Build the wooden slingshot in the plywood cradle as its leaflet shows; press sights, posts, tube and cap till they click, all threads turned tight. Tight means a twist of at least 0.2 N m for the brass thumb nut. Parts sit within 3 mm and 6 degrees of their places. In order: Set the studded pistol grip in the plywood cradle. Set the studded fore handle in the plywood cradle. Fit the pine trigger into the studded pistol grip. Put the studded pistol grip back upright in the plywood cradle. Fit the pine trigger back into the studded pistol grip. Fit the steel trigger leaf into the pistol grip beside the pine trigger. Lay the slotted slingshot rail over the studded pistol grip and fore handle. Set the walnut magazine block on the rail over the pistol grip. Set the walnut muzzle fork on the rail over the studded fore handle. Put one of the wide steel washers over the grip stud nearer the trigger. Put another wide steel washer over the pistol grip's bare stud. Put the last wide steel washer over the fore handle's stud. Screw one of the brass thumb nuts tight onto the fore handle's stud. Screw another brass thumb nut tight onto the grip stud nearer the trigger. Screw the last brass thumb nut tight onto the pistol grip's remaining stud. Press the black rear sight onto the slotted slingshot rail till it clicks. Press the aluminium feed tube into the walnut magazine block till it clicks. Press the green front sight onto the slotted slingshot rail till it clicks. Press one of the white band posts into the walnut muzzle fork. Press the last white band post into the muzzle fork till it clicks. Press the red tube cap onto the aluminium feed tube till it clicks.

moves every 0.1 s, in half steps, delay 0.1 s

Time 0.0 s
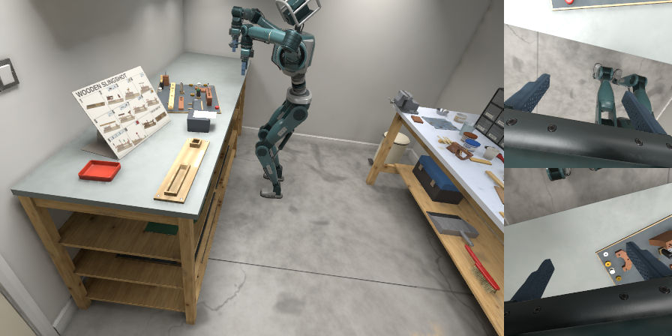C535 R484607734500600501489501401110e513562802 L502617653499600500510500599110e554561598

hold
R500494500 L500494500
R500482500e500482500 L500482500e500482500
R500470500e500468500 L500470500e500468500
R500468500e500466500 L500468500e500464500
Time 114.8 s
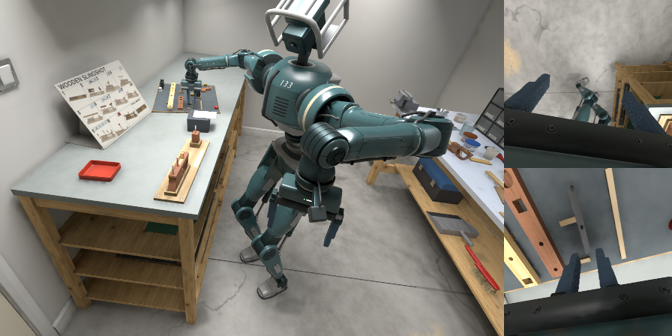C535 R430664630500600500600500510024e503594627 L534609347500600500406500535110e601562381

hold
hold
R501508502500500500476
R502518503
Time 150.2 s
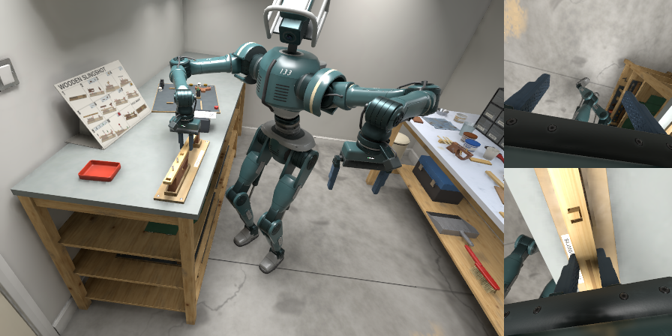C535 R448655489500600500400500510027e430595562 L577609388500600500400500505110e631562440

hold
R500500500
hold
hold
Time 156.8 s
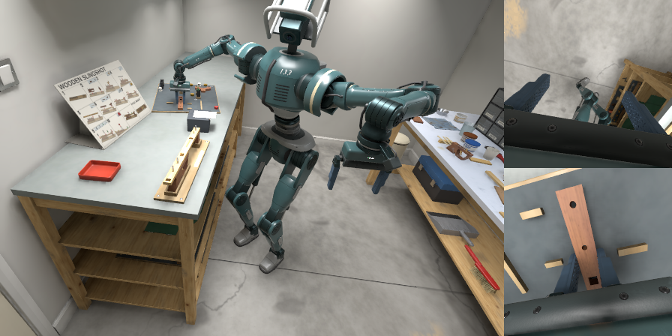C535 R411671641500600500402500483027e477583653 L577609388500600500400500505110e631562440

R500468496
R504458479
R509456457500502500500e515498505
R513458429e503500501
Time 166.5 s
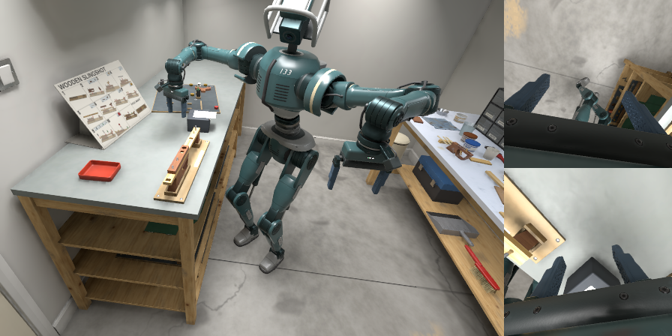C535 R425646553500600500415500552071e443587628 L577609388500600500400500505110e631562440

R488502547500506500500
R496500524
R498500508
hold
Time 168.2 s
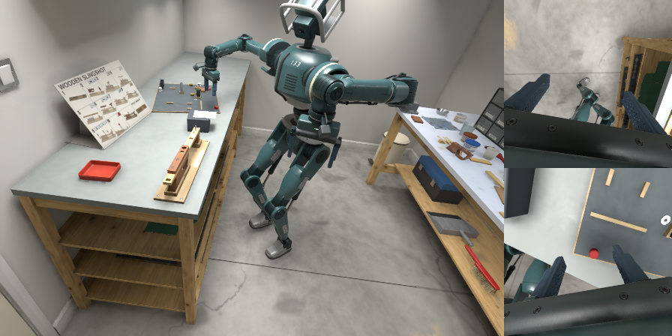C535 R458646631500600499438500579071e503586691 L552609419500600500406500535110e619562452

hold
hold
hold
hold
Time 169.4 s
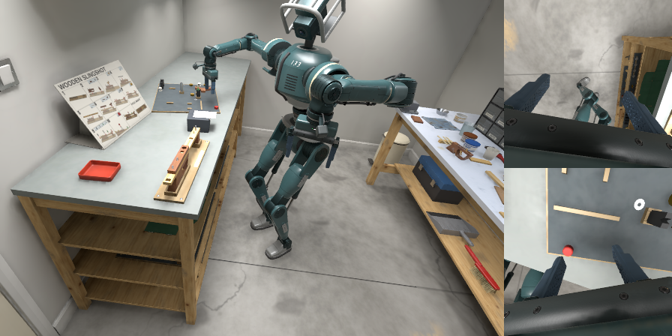C535 R452651650501600500449501586071e512584695 L552609418500600500406500535110e619562451

R470526609501522502500
R470528609501522502500
R470528606500522500500
R469526607500520500500
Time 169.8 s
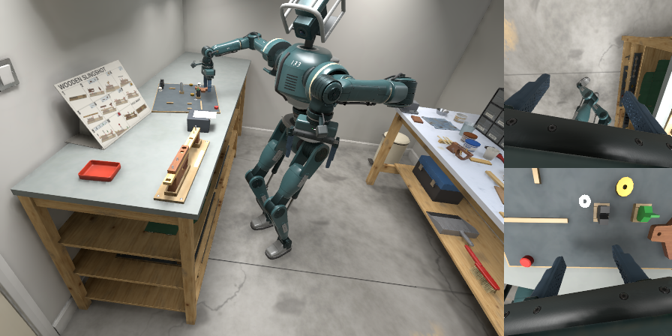C535 R446657673500600500464500593071e514583696 L552609418500600500406500535110e619562451

R469526605501520502500
R472526601501520502500
R474524593500518500500
R479518571500514500500
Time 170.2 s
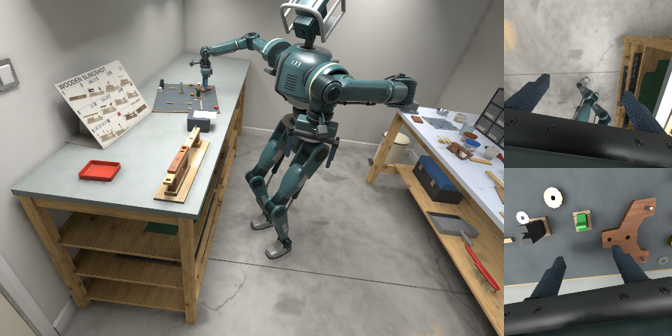C535 R440662695500600499478501597071e510585694 L552609418500600500406500535110e619562451

R486512546501510502500
R493504523
hold
hold
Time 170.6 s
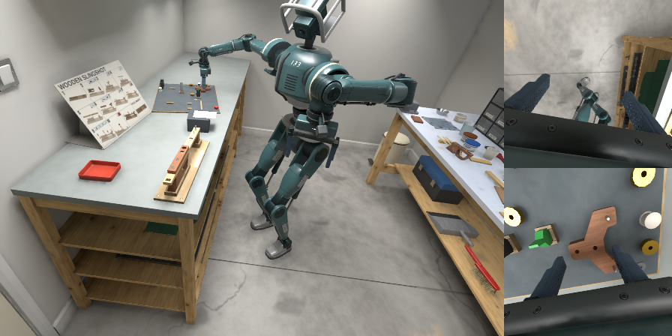C535 R437664704500600499484501599071e508586693 L552609418500600500406500535110e619562451

R500500500
hold
hold
hold
R499500498
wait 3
R498514497
R495528496
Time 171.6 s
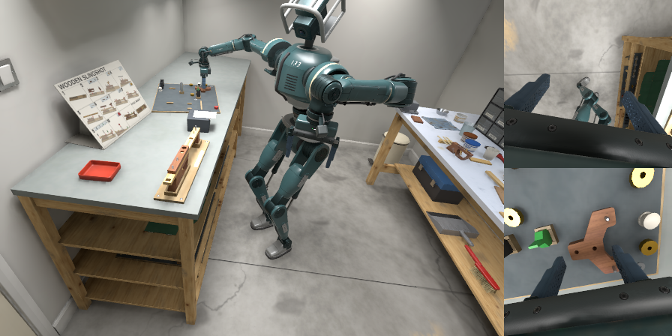C535 R437665703500600500484500599071e507586693 L552609418500600500406500535110e619562451

R496536498
R497532499
R500518500
hold
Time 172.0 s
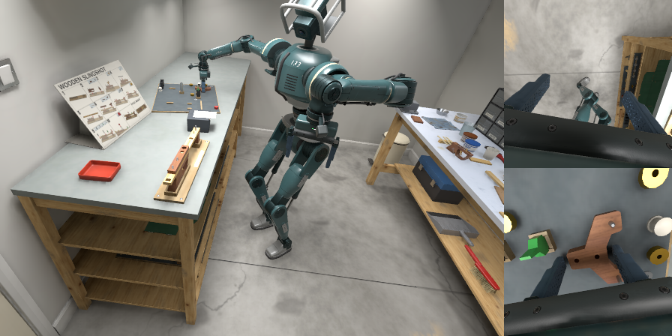C535 R436671703500600500483500599071e505588692 L552609418500600500406500535110e619562451

hold
R500500500500500500474
hold
hold
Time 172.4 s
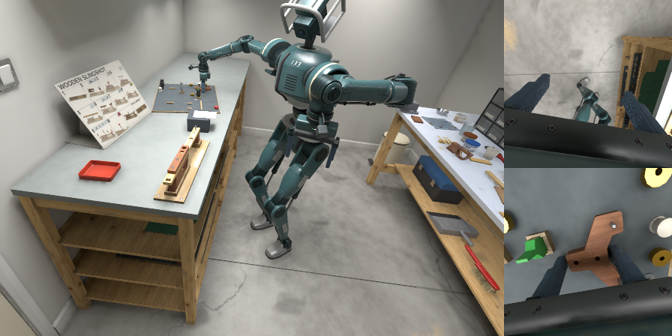C535 R436672703500600500483500599058e505588692 L552609418500600500406500535110e619562451

hold
hold
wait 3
R500484500
R500466500
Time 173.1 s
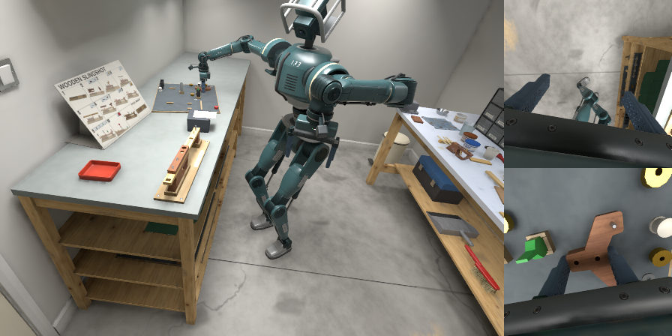C535 R436671703500600500483500599056e505587692 L552609418500600500406500535110e619562451

R500440500
R502420496
R503420482
R503436463
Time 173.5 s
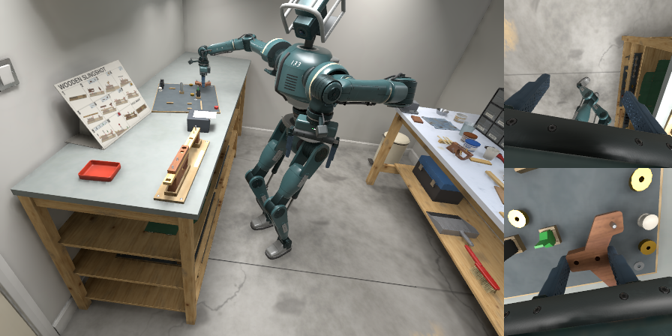C535 R436658702499600500484500599056e510584694 L552609418500600500406500535110e619562451

R504462432501502497500e511500507
R506480408501504497500e504504502
R508490393500504500500e498502501
R509492390500506500500e492500498
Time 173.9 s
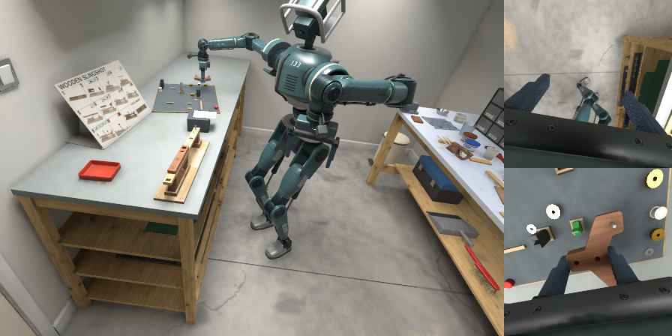C535 R437650687500600501485499599056e511584695 L552609418500600500406500535110e619562451

R509494390e484504493
R507494391497504499500
R507492391497504499500
R509492390499506498500
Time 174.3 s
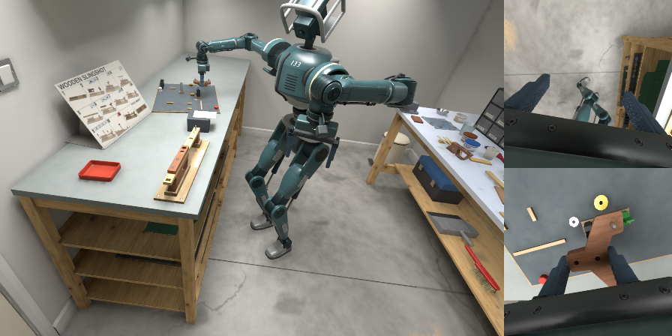C535 R439649663500600500489500599056e507585693 L552609418500600500406500535110e619562451

R510492392
R508492393500504500500
R507492391500506500500e448508468
R507492391e442504462
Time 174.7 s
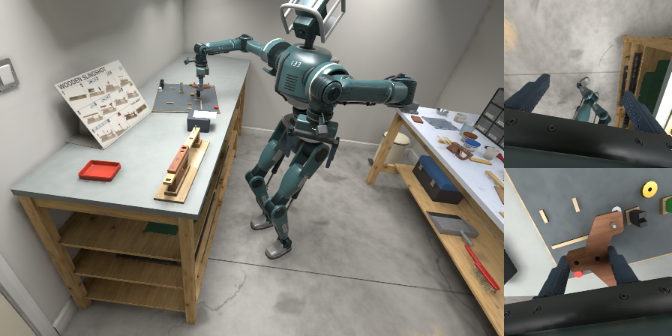C535 R441647640500600500492500600056e497588687 L552609418500600500406500535110e619562451

R507494391500504500500
R508494393500504500500
R510492392499504498500
R508492393499506498500
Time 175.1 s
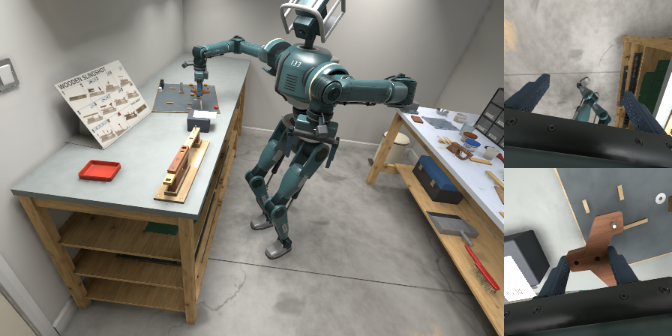C535 R443646617500600501496499600056e485589676 L552609418500600500406500535110e619562451

R507492391
R507492391498504501500
R507492391498504501500e451498422
R507492391500506500500
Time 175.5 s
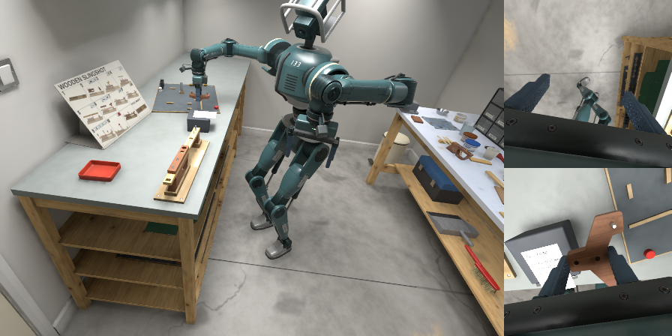C535 R444644594500600500499500600056e473591660 L552609418500600500406500535110e619562451

R507492391
R508492393500504500500
R507492391498504501500
R509492390498506501500
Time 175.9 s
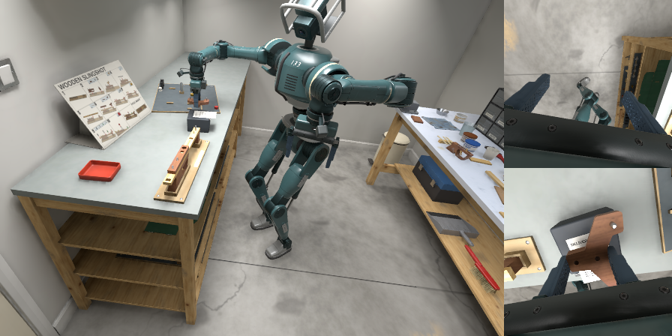C535 R446642571500600500503500600056e466591640 L552609418500600500406500535110e619562451

R509492390
R508492393500504500500
R508496393500504500500
R508498393500506500500
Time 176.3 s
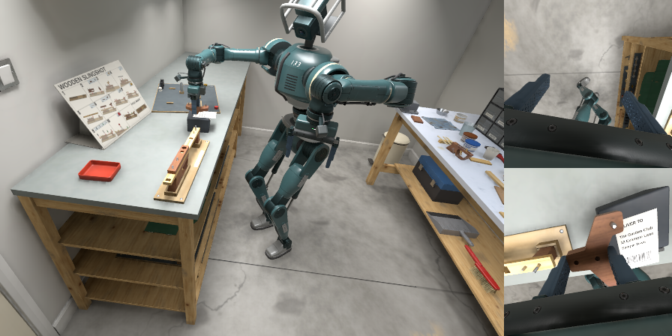C535 R448641547500600501506499600056e464590618 L552609418500600500406500535110e619562451

R506504396498504501500
R506510408498504501500
R506510431
R503508454
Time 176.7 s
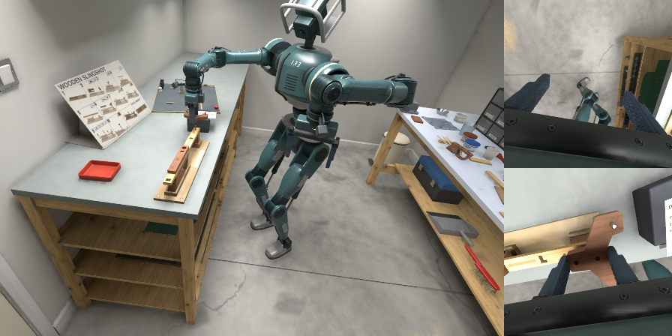C535 R450642527500600500509500600056e468590598 L552609418500600500406500535110e619562451

R501504478
hold
R500500500
hold
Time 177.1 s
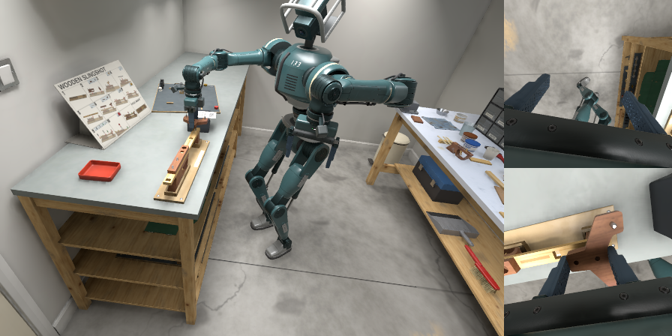C535 R450643522500600500509500600056e469590595 L552609418500600500406500535110e619562451

hold
R503502501
R503504501
R503506501501500502500
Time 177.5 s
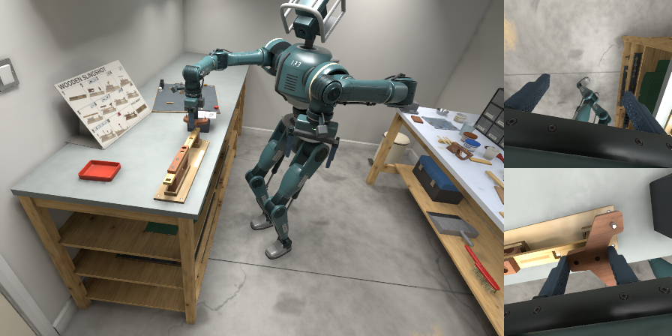C535 R450643522500600500509500600056e469590595 L552609418500600500406500535110e619562451

R503506501
R503506501
R501508502
R500510500
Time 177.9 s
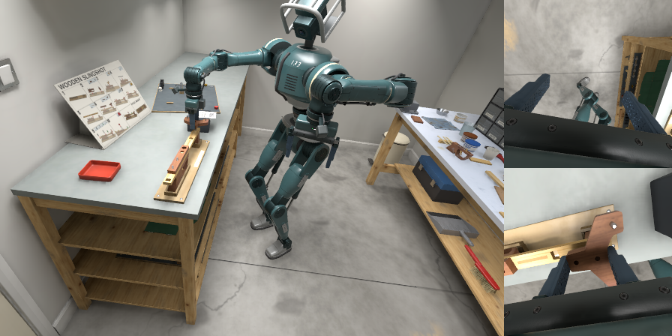C535 R451645522499600500509500600056e469591595 L552609418500600500406500535110e619562451

R500512500
R500512500
R500512500
R500510500
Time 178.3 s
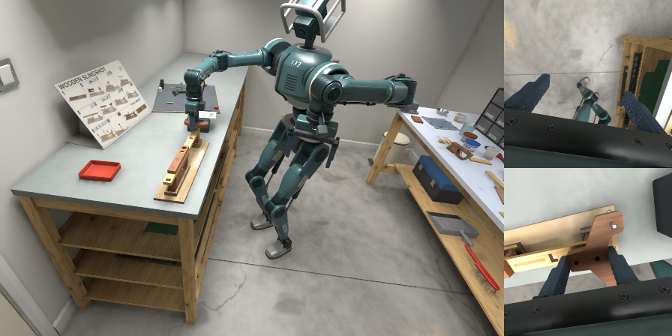C535 R451647523499600500509500600056e469592595 L552609418500600500406500535110e619562451

R500510500
R500510500
R500510500
R500500500
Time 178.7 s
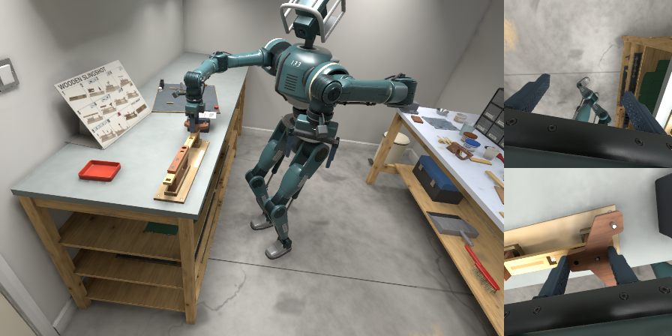C535 R451649523499600500509500600056e469593595 L552609418500600500406500535110e619562451

hold
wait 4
R499500498
R496500498
R495502496
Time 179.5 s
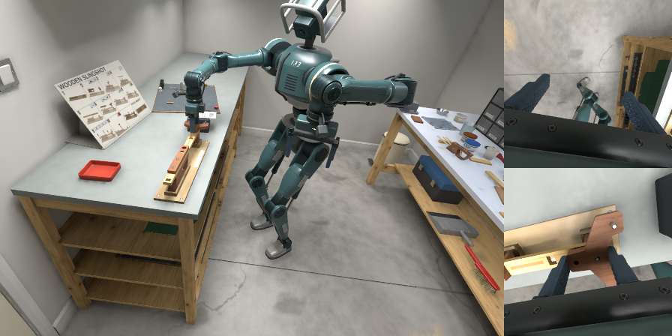C535 R451649522499600500509500600056e469593595 L552609418500600500406500535110e619562451

R499502498
R504502502
R507504503
R504504500
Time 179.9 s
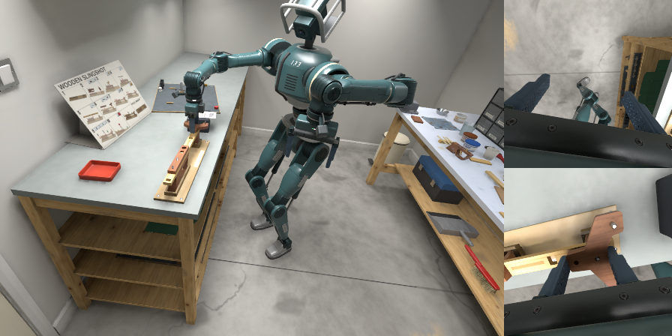C535 R451649522499600500509500600056e469593595 L552609418500600500406500535110e619562451

R501504497
R496502498
R493500504
hold
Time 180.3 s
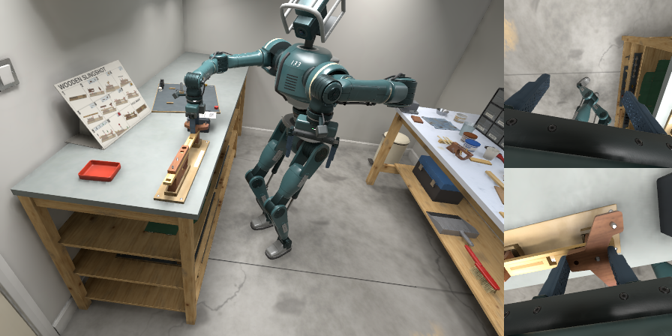C535 R451650522499600500509500600056e469593595 L552609418500600500406500535110e619562451

R500502500
R503502498
hold
hold
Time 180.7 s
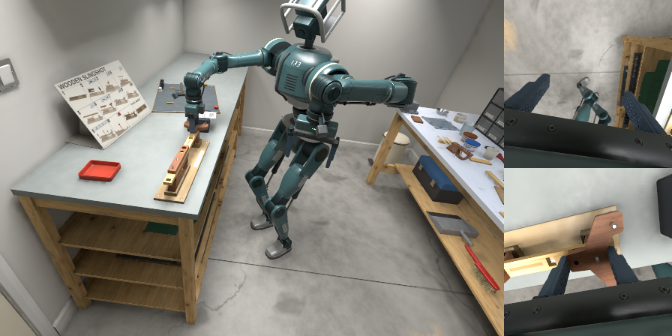C535 R451650522499600500509500600056e469594595 L552609418500600500406500535110e619562451

hold
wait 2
R500504500
R500508500
R500512500
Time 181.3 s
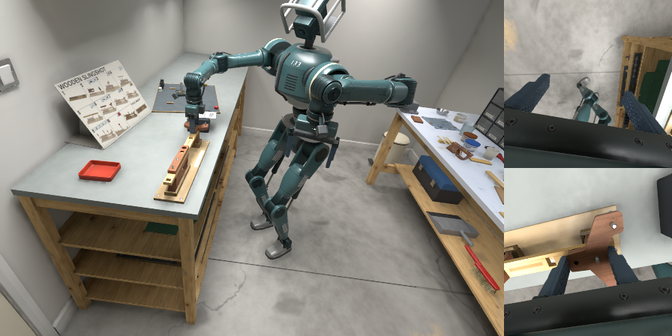C535 R451651522499600500509500600056e469594595 L552609418500600500406500535110e619562451

R500510500
R500506500
R500500500
hold
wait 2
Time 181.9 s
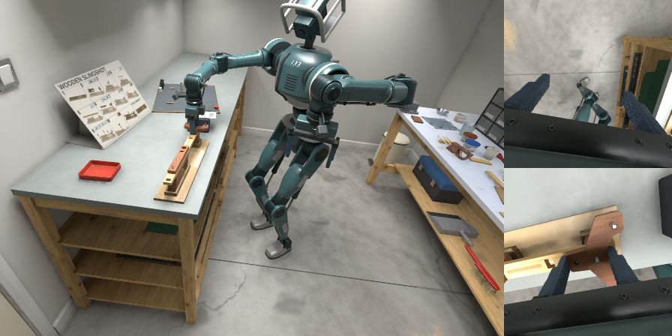C535 R451651522499600500509500600056e469594595 L552609418500600500406500535110e619562451

hold
hold
R500500500500500500511
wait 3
R500494500
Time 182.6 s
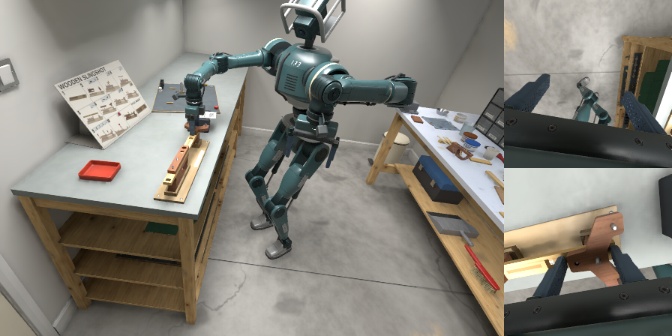C535 R451651522499600500509500600067e469594595 L552609418500600500406500535110e619562451

R500480500
R500462504
R501448521
R500448542500500500467
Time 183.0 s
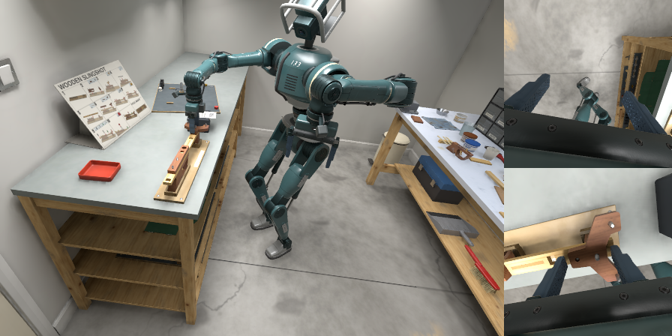C535 R451646523499600500509500600067e468591597 L552609418500600500406500535110e619562451

R498468574
R498488594
R499502608
R499508610
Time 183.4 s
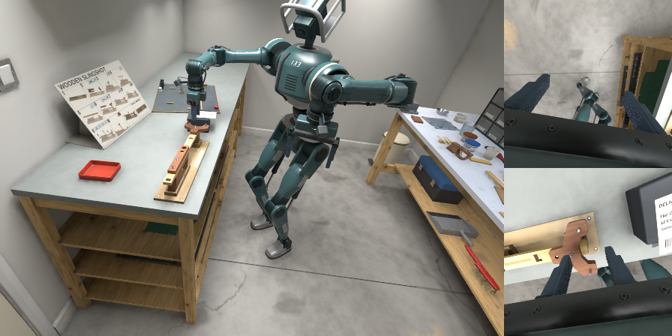C535 R450640539499600500509500600042e464590616 L552609418500600500406500535110e619562451

R500510612
R499510610
R499510610
R500510612
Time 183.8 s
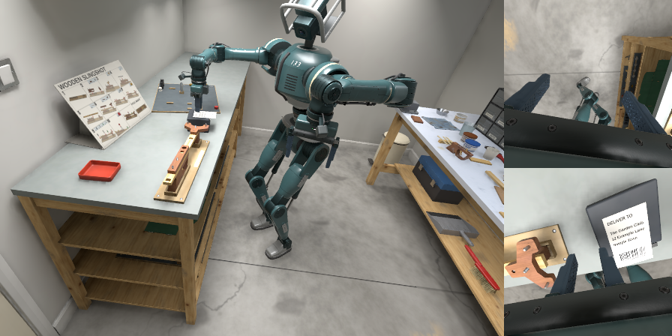C535 R450642563499600500509500600034e466591640 L552609418500600500406500535110e619562451

R500510612
R499508610
R499508610
R499510610
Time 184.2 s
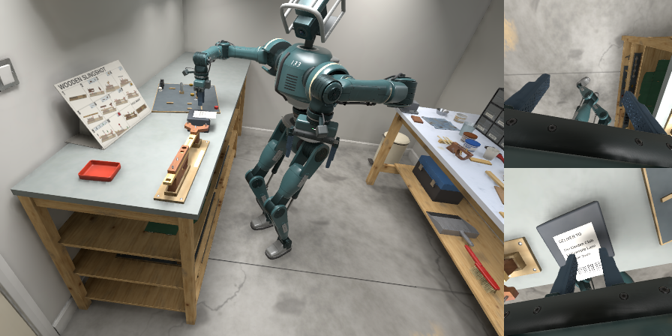C535 R450644587499600500509500600034e474591661 L552609418500600500406500535110e619562451

R500512609
R500512609
R499512610
R499514610
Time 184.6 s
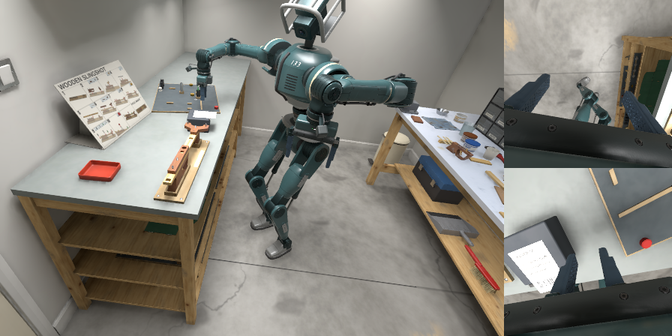C535 R449646610500600500509500600034e487590678 L552609418500600500406500535110e619562451

R497516609
R499518608
R499518608
R499518610
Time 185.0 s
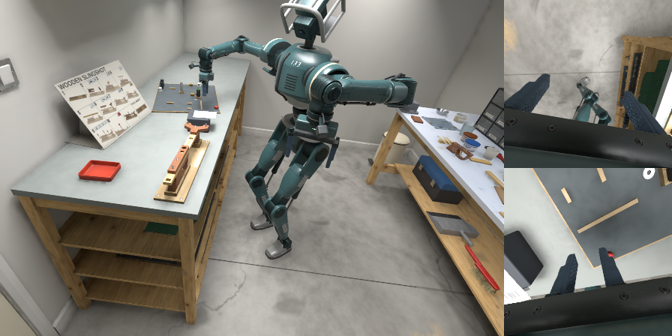C535 R449650633500600500509500600034e501587690 L552609418500600500406500535110e619562451

R499518610
R499518610
R499518608
R497518609e544492518
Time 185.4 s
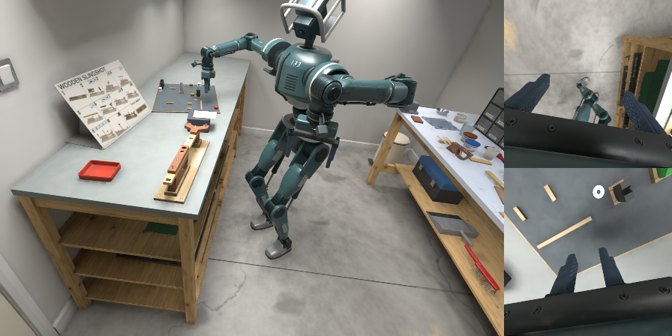C535 R449653657500600500509500600034e513583696 L552609418500600500406500535110e619562451

R497520609e539496514
R497518609e529498510
R499518610
R499518608
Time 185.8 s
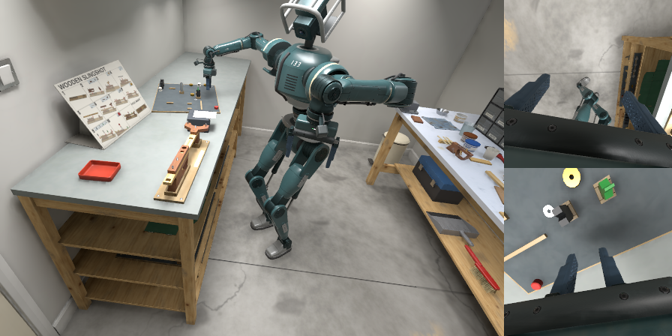C535 R448657680500600500509500600034e519582698 L552609418500600500406500535110e619562451

R499520610501500502500
R497518609
R497518609
R498518606500500500500
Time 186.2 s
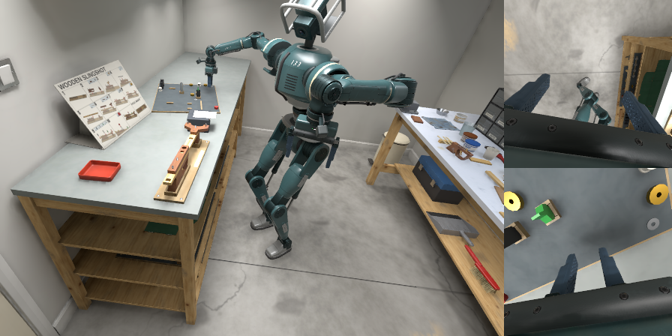C535 R448661704500600500509500600034e519582697 L552609418500600500406500535110e619562451

R500518600
R500516589
R499510564
R498506539
